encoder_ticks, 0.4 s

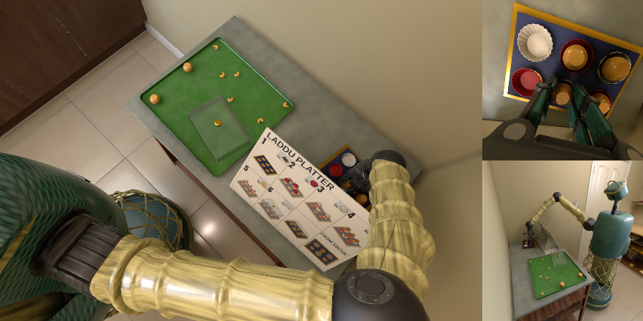R joints 158 53 -23 96 132 47 16, 569 -743 37, 0 0 -100, -46 -89 0, 32. Torso joints 600. Base. Camera 225 -447 930, 27 8 -96, 42 -91 4
3850,2647,1790,3143,3555,2579,2230,32,600,0,0,2048

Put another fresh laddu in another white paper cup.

3847,2649,1791,3142,3553,2577,2230,47,599,0,0,2048
